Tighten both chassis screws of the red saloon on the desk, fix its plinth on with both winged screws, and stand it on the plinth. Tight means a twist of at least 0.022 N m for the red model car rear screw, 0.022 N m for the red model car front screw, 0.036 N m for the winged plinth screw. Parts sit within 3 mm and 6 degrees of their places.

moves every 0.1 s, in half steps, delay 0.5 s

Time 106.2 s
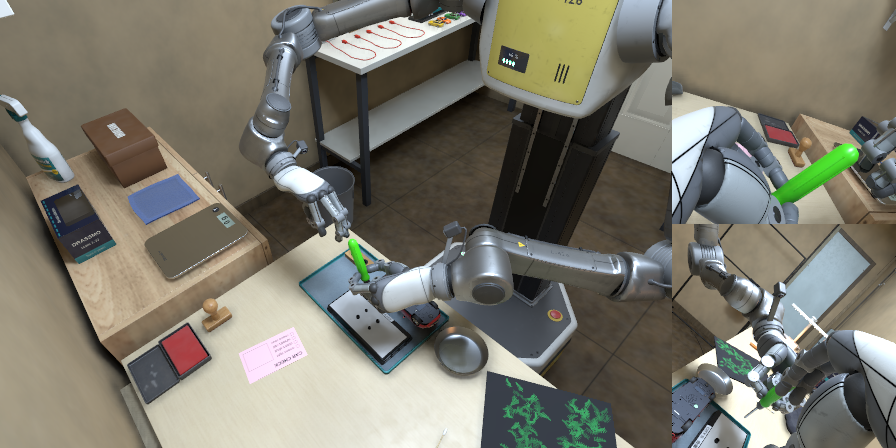C544 R481643397522590462559456432048t514524634i525588636m507589636r489543571e467586511 L496653376443545569578502563005t517465622i519436623m507452568r489454560e633644359

R505512515513520502500 L489506494488500490500t499489496e472486491
R499520516515524503500 L485512495485500486500t499489496
R490524522521536504500 L468520494474498478500t499488496
R487528527525544505500 L455532488462498468500t499488496
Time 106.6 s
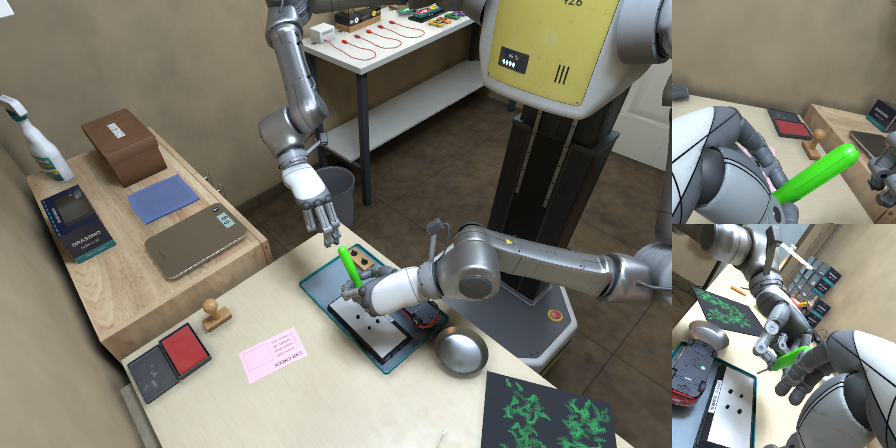C544 R477650403508597476534474410048t514524634i525588636m507589636r489543571e464563513 L492657374448558563578502563005t517465622i519436623m507452568r489454560e626642357

R486526525523542506500 L448536485457498463500t499488496
R491518516519530503500 L448536483454498462500t499489496
R498508509511516502500 L450538485455498464500t499488496
L450540485455498464500t499488496e390454520
